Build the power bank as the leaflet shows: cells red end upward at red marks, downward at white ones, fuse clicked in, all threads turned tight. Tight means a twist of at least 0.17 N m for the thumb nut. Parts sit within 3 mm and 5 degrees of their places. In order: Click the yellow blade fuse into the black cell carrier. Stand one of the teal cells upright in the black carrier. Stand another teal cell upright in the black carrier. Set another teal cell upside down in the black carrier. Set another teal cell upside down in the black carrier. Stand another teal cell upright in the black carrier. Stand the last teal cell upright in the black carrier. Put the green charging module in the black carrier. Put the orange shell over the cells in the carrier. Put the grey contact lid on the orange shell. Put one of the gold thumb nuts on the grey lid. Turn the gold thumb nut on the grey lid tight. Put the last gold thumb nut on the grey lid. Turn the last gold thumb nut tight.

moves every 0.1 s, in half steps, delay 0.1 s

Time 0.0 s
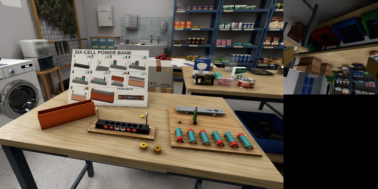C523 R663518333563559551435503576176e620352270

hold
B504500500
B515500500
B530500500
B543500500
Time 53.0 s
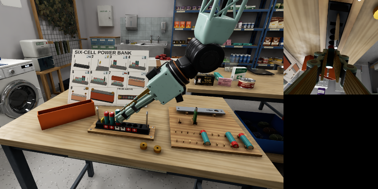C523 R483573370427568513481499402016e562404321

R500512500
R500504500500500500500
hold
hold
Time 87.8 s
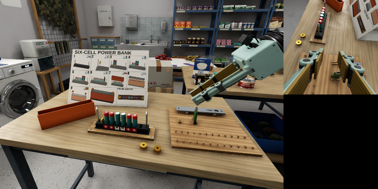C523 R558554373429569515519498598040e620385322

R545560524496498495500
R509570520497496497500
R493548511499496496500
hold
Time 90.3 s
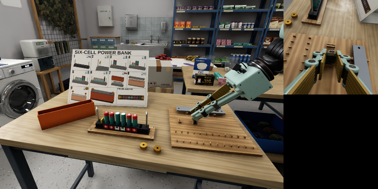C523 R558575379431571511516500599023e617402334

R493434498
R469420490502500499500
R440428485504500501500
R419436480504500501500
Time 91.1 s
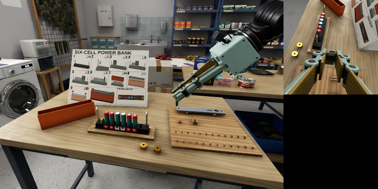C523 R530549372431571515518497598023e597380315

R398484475499502503500
R400502474
R407522476499500503500
R430554483497500503500
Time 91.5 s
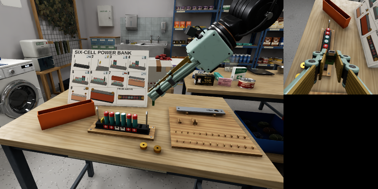C523 R510549368432572514519498598023e585379311

R456580490
R482586496499500503500
R497576499
R504546501
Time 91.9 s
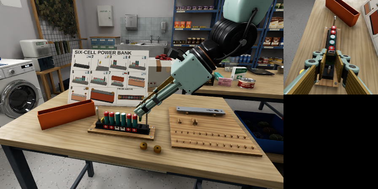C523 R502565366431571513518500598023e575391318

hold
hold
hold
R500514500
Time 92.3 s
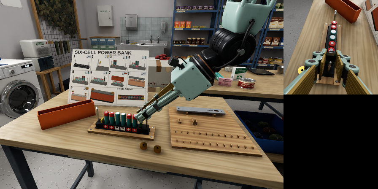C523 R502568366431571513519500598023e574396321

R500526500
R500530500501502502500
R501524497
R502512499
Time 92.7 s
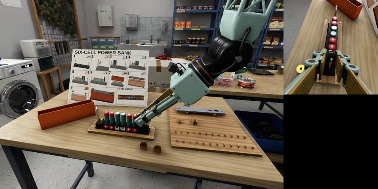C523 R502574366430570514520500598023e573401324

R500504500
hold
hold
R500500500500500500513
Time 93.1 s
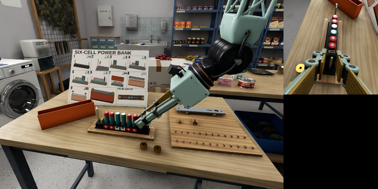C523 R502574366431571514520500598023e572401324

hold
hold
hold
hold
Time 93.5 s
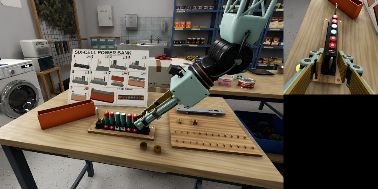C523 R502574366431571514520500598036e572401324

hold
hold
hold
hold
R524472496500500500522
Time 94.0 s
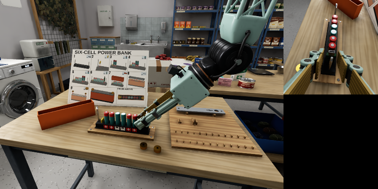C523 R502574366431571514520500598036e572401324

R538444495
R513426508500494506500
R470432528498490513500
R438446541498484518500
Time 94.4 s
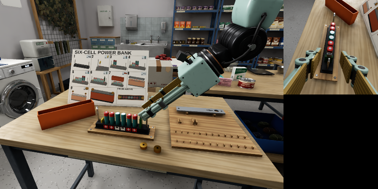C523 R505562367428568513518500598058e578393321

R419458546499480520500
R407476548496476518500
R405486544496472518500
R407488544495470517500
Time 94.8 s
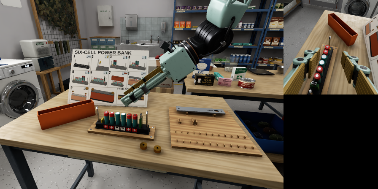C523 R487554377420560498501504600058e576398323

R407494544497468514500
R410500540499468509500
R415502537500470506500
R418506533503474503500
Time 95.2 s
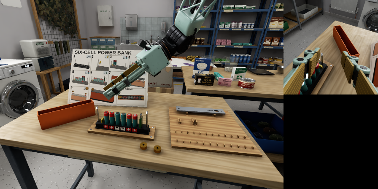C523 R468553386421556475475507596058e567417331

R420510533508476499500
R419512529509478497500
R421516528511482496500
R420522524514484497500
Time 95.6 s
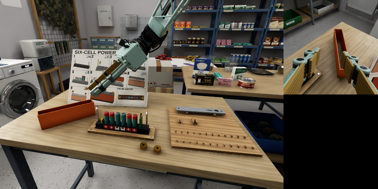C523 R451555393430561461455505589058e556438335

R422534513514486497500
R425550503511488496500
R448540497
R478518499503502503500
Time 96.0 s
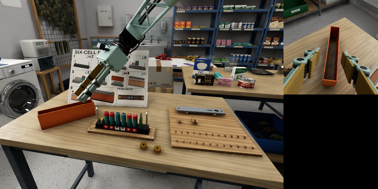C523 R435564395440568458444502583058e542465335

hold
R498502501501502502500
R498504501
hold
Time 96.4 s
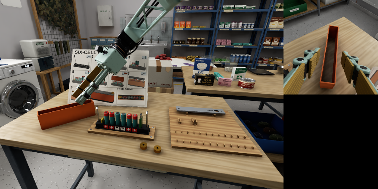C523 R435564395438567459445500583058e542464335

hold
hold
R481520488
R464538477
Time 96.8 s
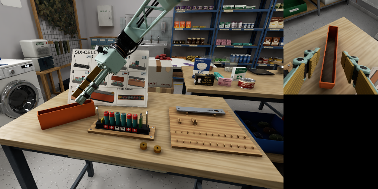C523 R433565395438567459445500584058e541465334

R458546472
R467538478
R475526483
R481522488
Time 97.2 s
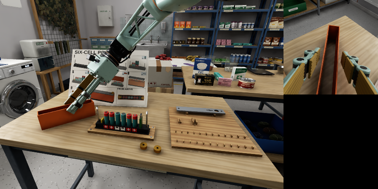C523 R426574390439567459445501583058e536471332

R491510493
hold
hold
hold
